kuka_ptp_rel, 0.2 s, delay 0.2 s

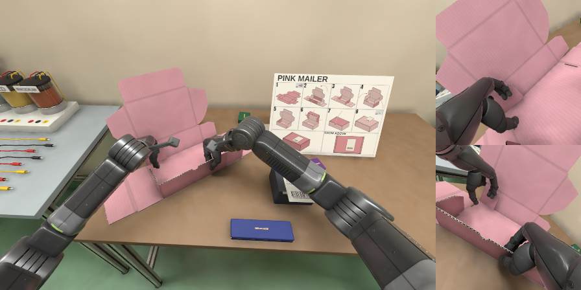R joints 55 18 -55 89 51 -68 21, 515 30 46, -10 18 -98, 80 60 3, 0, tips 18 27 123, 21 39 121, 5 38 120, -10 43 56, -22 42 51. L joints 35 33 -34 112 11 -88 56, 530 218 56, 20 -3 -98, -93 -31 -18, 47, tips 15 -16 125, 24 -78 125, 6 -77 126, -10 -40 66, -21 -39 60. Torso joints 308. Base. Head 0 42. Camera 86 0 544, 72 0 -69, 0 -100 0

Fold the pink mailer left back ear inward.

L: PTP_REL {A1 2.68, A2 -0.39, A3 0.49, A4 3.03, A5 1.65, A6 -5.29, A7 -0.23}
L: GRIP(47.3)
L: SET_middle({middle_x -0.1, middle_y -0.2, middle_z -1.1})
